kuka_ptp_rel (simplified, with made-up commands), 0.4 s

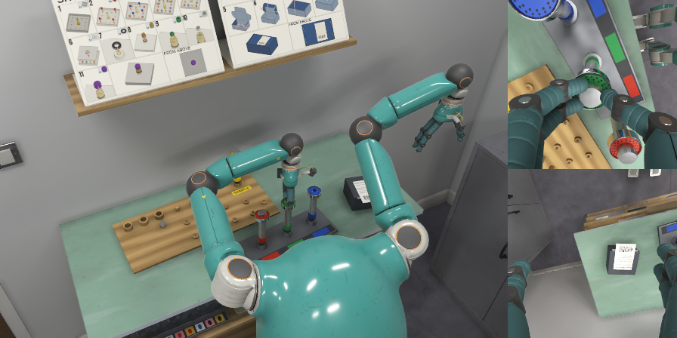R joints 133 23 79 88 61 115 -4, 341 -491 405, 0 0 -100, 0 100 0, 126, tips 0 -75 146, 12 74 147, -12 74 147. L joints 108 32 -63 94 -84 100 -108, 427 -37 193, 0 -1 -100, -97 25 -1, 14, tips 0 17 144, 12 -12 146, -12 -16 146. Torso joints 452. Base. Camera -671 374 1376, 72 -19 -67, -26 -96 -1

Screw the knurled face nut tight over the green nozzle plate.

L: PTP_REL {A1 -0.10, A2 0.00, A3 0.32, A4 -0.01, A5 0.06, A6 0.22, A7 -6.12}
L: GRIP(0.5)
